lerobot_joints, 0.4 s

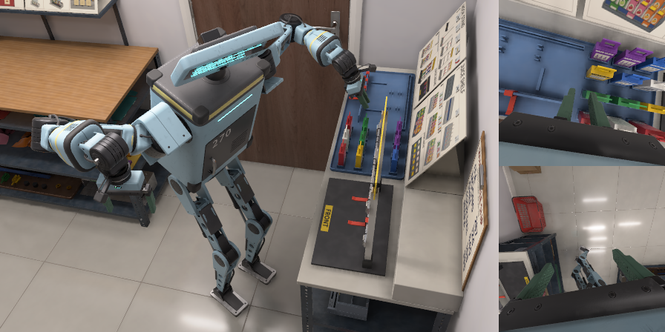R joints 61 128 -20 114 127 -103 62, 220 -508 434, 0 -1 -100, -82 -57 1, 110. L joints 121 115 -113 129 61 -65 45, 317 548 140, 42 18 -89, 41 -91 1, 26. Torso joints 472. Base. Camera 1125 -913 1448, -52 49 -70, 75 65 -10
{"right_j1.pos": 60.6, "right_j2.pos": 128.2, "right_j3.pos": -20.0, "right_j4.pos": 113.7, "right_j5.pos": 127.0, "right_j6.pos": -103.1, "right_j7.pos": 62.2, "right_grip.pos": 100, "left_j1.pos": 121.4, "left_j2.pos": 115.3, "left_j3.pos": -112.6, "left_j4.pos": 129.4, "left_j5.pos": 60.7, "left_j6.pos": -65.3, "left_j7.pos": 44.9, "left_grip.pos": 23, "t1.pos": 471.8, "forward.pos": 0.0, "left.pos": 0.0, "turn_left.pos": 0.0}

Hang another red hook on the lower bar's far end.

{"right_j1.pos": 60.2, "right_j2.pos": 128.0, "right_j3.pos": -20.1, "right_j4.pos": 113.9, "right_j5.pos": 126.8, "right_j6.pos": -102.9, "right_j7.pos": 62.4, "right_grip.pos": 100, "left_j1.pos": 117.9, "left_j2.pos": 129.0, "left_j3.pos": -111.7, "left_j4.pos": 123.7, "left_j5.pos": 65.7, "left_j6.pos": -57.5, "left_j7.pos": 25.2, "left_grip.pos": 23, "t1.pos": 474.0, "forward.pos": 0.1, "left.pos": 0.1, "turn_left.pos": 0.0}
